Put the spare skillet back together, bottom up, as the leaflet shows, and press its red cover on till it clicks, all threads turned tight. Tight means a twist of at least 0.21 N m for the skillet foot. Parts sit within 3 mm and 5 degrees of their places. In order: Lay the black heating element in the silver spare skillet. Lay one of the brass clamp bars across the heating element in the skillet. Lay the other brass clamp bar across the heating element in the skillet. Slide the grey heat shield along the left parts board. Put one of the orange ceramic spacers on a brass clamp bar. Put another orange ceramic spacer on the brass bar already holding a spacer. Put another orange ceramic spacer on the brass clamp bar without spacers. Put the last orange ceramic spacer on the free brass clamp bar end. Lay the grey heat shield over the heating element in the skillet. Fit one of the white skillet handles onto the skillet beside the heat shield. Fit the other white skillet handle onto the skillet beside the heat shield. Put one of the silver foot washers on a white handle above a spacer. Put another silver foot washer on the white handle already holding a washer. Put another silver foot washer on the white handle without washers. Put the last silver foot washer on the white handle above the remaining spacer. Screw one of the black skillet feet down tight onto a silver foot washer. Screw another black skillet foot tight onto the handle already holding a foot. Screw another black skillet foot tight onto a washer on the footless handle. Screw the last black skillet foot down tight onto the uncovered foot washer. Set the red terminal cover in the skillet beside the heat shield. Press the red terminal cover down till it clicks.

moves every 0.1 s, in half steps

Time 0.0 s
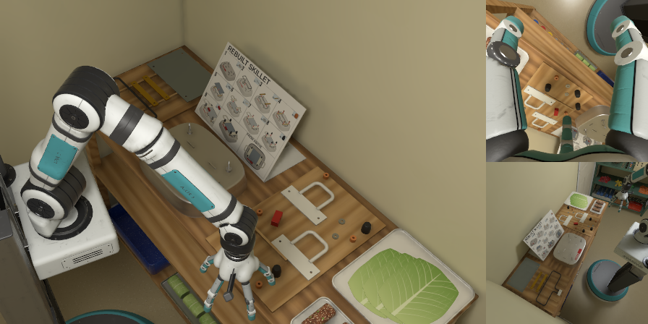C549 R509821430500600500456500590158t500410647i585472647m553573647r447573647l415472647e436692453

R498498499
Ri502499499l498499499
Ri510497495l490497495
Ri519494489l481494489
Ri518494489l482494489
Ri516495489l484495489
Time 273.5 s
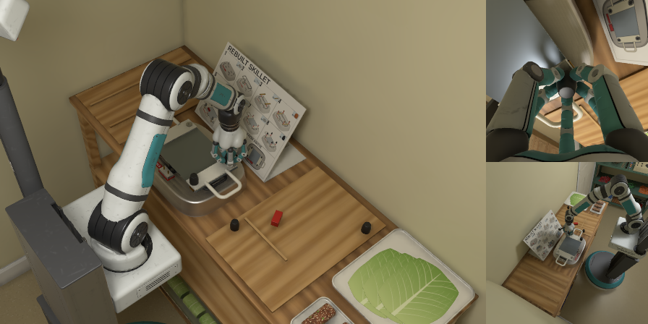C549 R503860568500600500558500418023t500480646i519495647m511515646r489515646l481494646e466727503

R498500496500602500500
R498500496500600500500t500513493i481506489m488486489r510484489l518503490
R498500496500600500500t500504498i494502497m496496497r503495497l506501497
R498500496500592500500t500499500i501500500m500501500r500501500l499500500
R498500496500556500500
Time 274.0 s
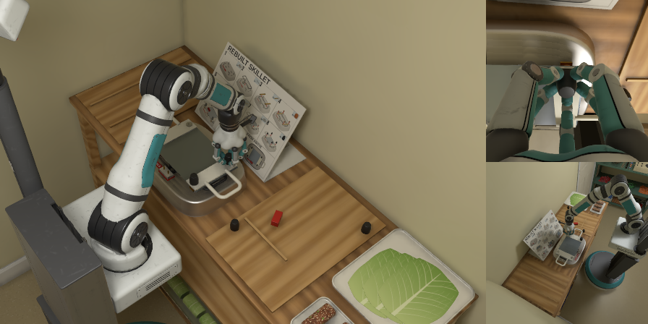C549 R503860568500600500473500404026t500478647i520494647m512517647r488517647l480494646e466726503

Rm500501500r499500500
R499500497t500499500i500500499r499500500l500499500
Rt500497500i502500500m501502500r497502500l497498500
Rt500496499i503499499m502503499r497503499l496498499
Ri503499499
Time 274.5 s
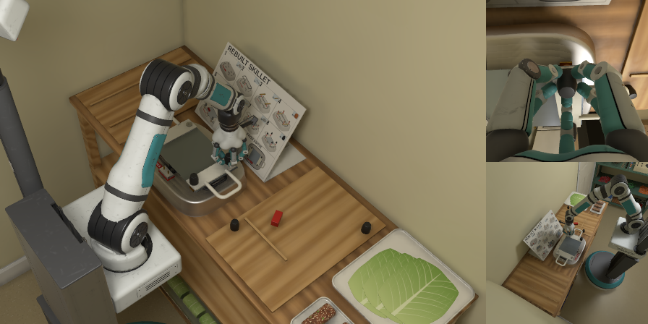C549 R503860568500600500470500405031t500475647i522493647m513518647r486518647l478492646e466727503

R499498497500490500500t500499500i502500500r499501500l499500500
R499498497500452500500i502499500r500501500
R501498498500416500500l500500501
R501496498500402500500i500499500r500501500
R500496496500398500500
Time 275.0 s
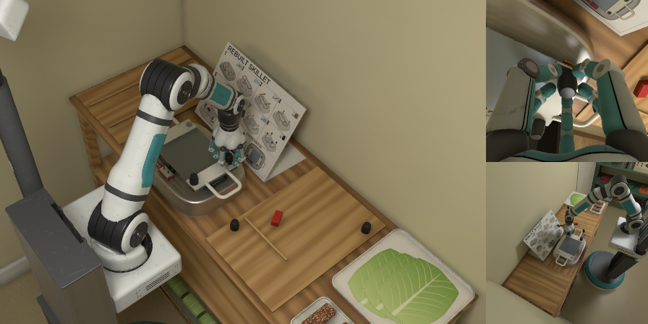C549 R503860568500600500532500405034t500474646i525492647m515520646r485520646l476492647e466727504

R500498496500398500500
R499498497500398500500
R499498497502398501500
R499498497502398501500
R501498498500398500500
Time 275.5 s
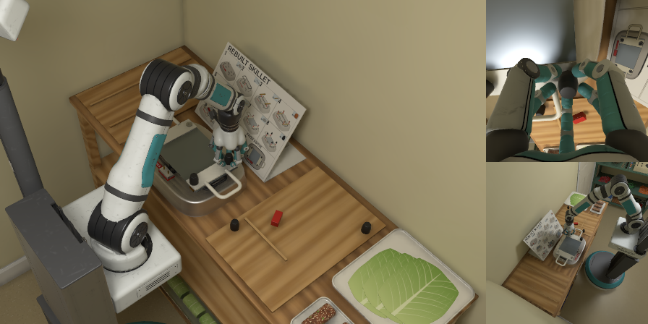C549 R503860568500600500597500474034t500474646i524492647m515520646r485521646l476492647e466726503

R501498498500398500500
R499498497500400500500
R499498497500400500500
R499498497500398500500
R499498497500398500500
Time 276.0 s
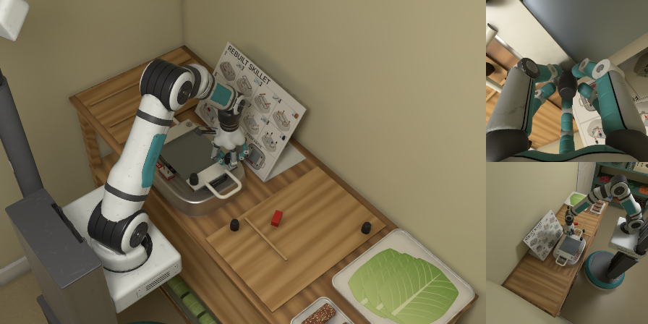C549 R503860568500600500575500566034t500474646i524492647m515520646r485521646l476492647e466727503

R499498497500398500500
R499498497500398500500
R499498497500398500500
R500498496500400500500
R500498496500400500500
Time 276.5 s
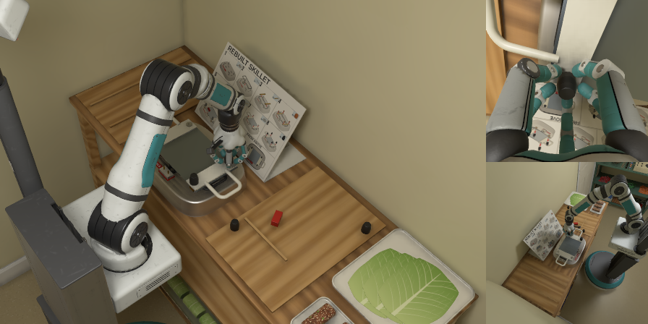C549 R503860568500600500488500599034t500474646i524492647m515520646r485521646l476492647e466727503

R499498497500398500500
R499498497501398498500
R499498497501398498500
R501498498500398500500
R501498498500398500500
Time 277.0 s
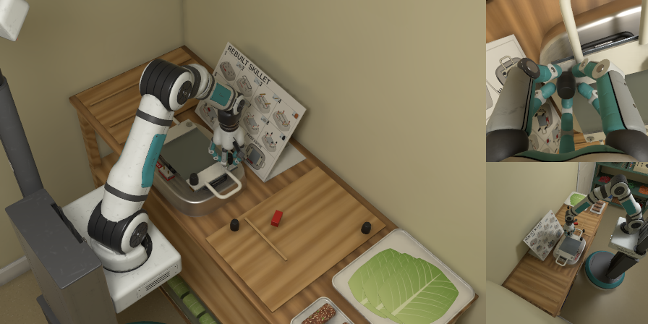C549 R503860568500600500411500545034t500474646i524492647m515520646r485521646l476492647e466727503

R499498497500400500500
R499496497500400500500
R499498497500398500500
R499498497500398500500t500502500i498501500m500499500r501499500l502501500
R499498497500398500500t500505500i495502500m498497500r502496500l505502500
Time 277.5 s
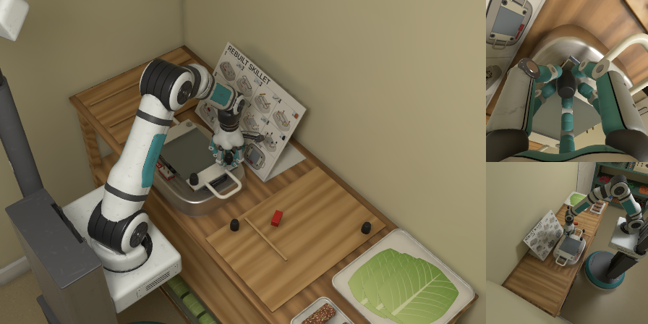C549 R503860568500600500413500451033t500475647i524492647m515520646r486520646l477492647e466727504

R500498496500408500500
R500498496500446500500t500505500i495502500m498497500r503496500l505502500
Rt500499500i494502500m497497501r503496501l501500500
Ri499500499m497497500r501500500
Rt500499499m497496500r500500499
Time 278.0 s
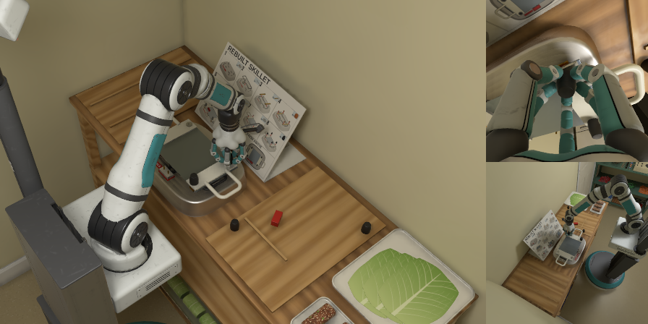C549 R503860568500600500434500425027t500477647i520493648m512516647r487517647l479492648e466727503

R499500497500510500500t500508497i490503495m496494496r506493495l510504495
R499500497502548501500t500515494i481506490m490487491r511485491l519507490
R499498497502584501500t500520490i473509484m485481484r516479485l527510483
R499498497500598500500i473509483m484480483r515479484l526508483
R499498497500602500500m485481484
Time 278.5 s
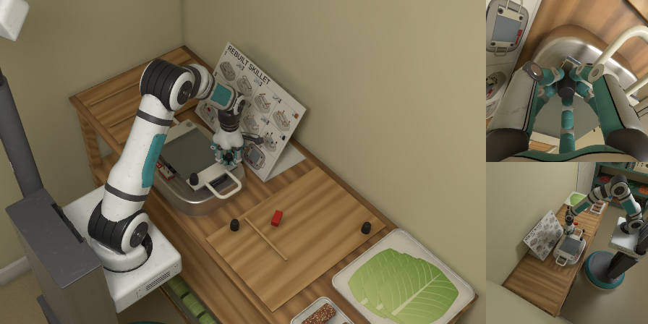C549 R503860568500600500405500470023t500480646i518494647m511515646r489516646l480494647e466727503

R499498497500602500500
R499498497500602500500i475508484l526507484
R499498497500602500500
R499498497500602500500
R499498497500602500500
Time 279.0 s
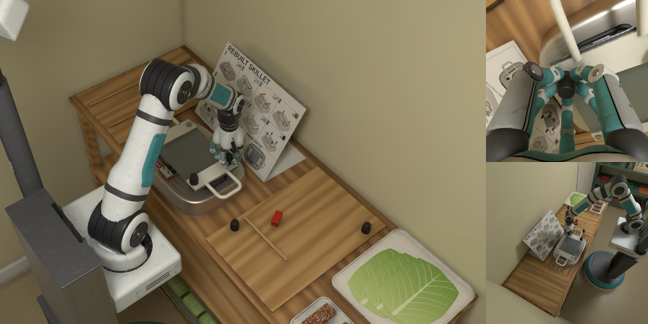C549 R503860568500600500428500570023t500480646i518494646m511515646r489516646l480494647e466727503

R500498496500602500500
R500498496502602501500
R500498496502602501500
R500498496500602500500
R500498496500602500500
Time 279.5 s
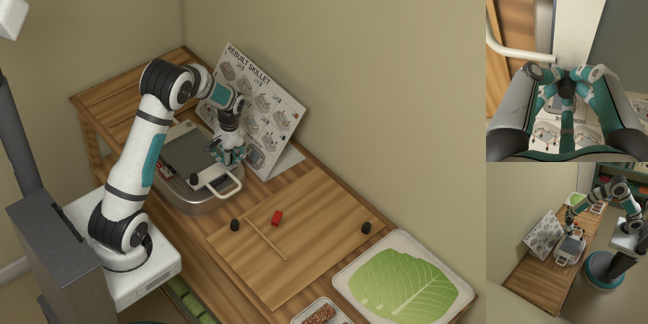C549 R503860568501600500518500598023t500480646i518495646m511515646r489516646l481494647e466727504

R500498496500602500500
R500498496502602501500
R500498496502602501500
R499498495500602500500
R499498495500600500500t500518490i474508483m484481485r514478484l526506484
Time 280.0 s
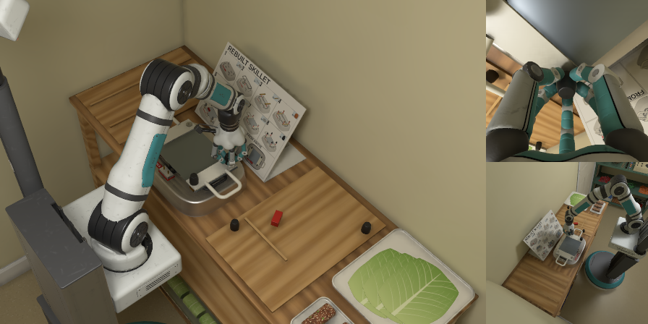C549 R503860568501600500591500540023t500480646i518495647m511515646r489516646l481494647e466727504

R499498495500600500500
R499498495502602501500
R499498495502602501500
R499500495500602500500
R499500495500602500500
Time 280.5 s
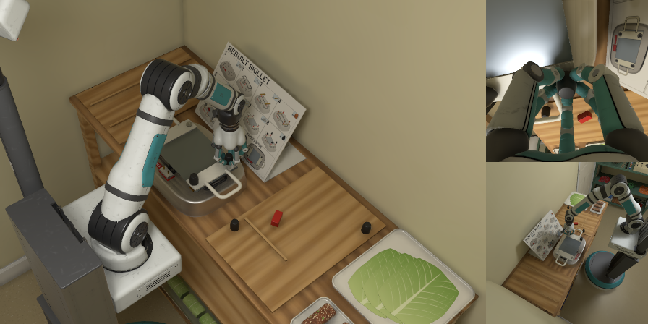C549 R503860568500600500585500447023t500480646i519495647m511515646r489516646l481493647e466727503

R499498495500602500500
R499500495500602500500
R498500496500602500500
R498500496500602500500t500513493i481506489m488487490r511484490l519505490
R498500496500602500500t500504498i494502497m496496497r503495497l506502497
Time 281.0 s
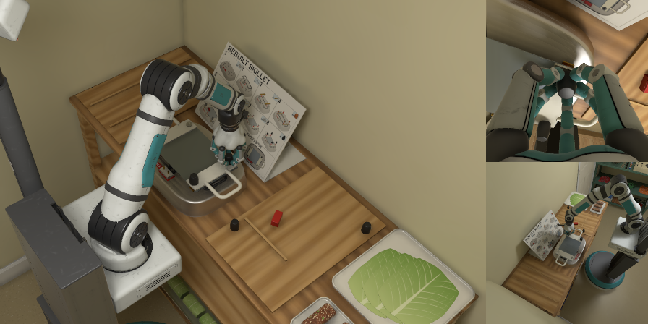C549 R503860568500600500503500400023t500480646i519495647m511515646r489516646l481493647e466727504

R498500496500592500500t500499500i501500500m501500500r500501500l499500500
R498500496500554500500
Rt500499500m500501500r499500500
R499500497500502500500i500500499r499500500l500499500
Rt500497499i503500499m501503499r497502499l497498499
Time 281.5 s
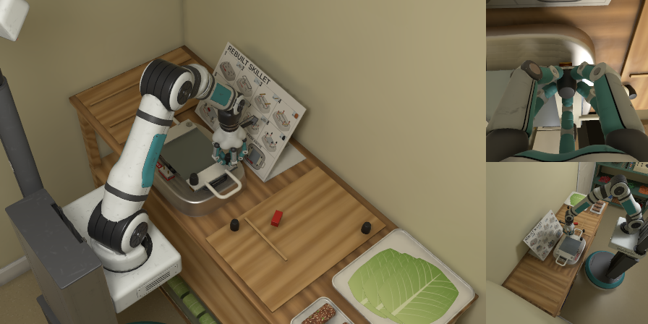C549 R503860568500600500469500405028t500477647i521494647m513517647r488518647l479493647e466727504

Rt500497499m501503499r497503499l496498499
Rt500497500i503500500
R499498497502490501500t500499500i502499500m501502500l498500500
R499496497502452501500m501501501r499501501
R499496497500414500500m501501501
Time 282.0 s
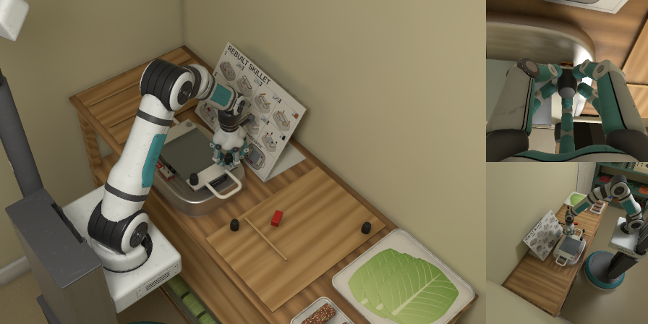C549 R503860568500600500495500400034t500475646i524493646m515520646r485521646l475492646e466727503

R499498497500398500500
R499498497500396500500i500499500l501500500
R502498497500396500500
R502498497500396500500
R499498497500396500500
